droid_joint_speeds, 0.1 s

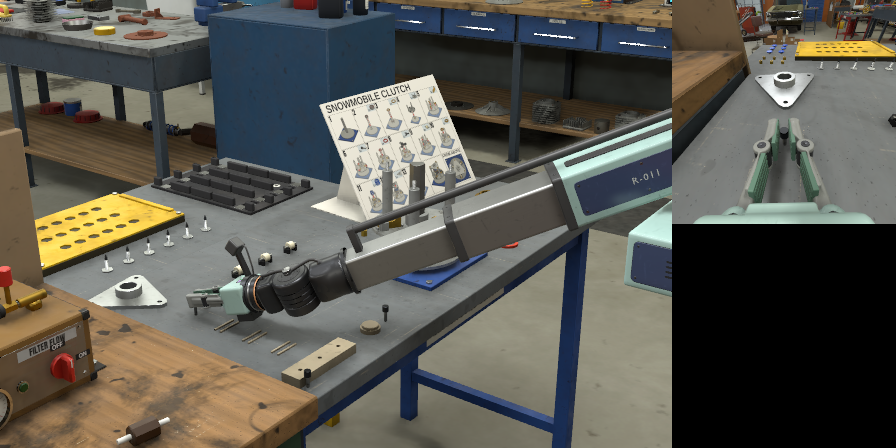R joints -35 68 162 164 -98 -25 -73, 863 455 38, 95 15 -28, 16 -99 0, 11. Torso joints 701. Base. Camera -333 1516 795, 59 -72 -36, -78 -62 -2

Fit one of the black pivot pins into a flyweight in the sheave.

[0.00, 0.00, 0.000, 0.000, 0.00, 0.00, 0.00, 1.00, 0.000, 0.000, 0.000, 0.00]
